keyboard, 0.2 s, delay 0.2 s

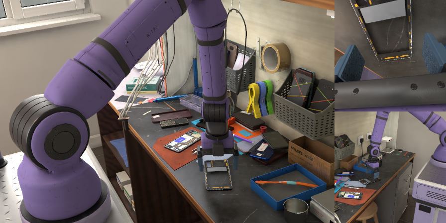R 98 692 1095, -1 100 0, 100 1 -5, 94. Camera 746, -4 42 91, 100 9 0

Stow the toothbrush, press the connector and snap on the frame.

> f12 w4
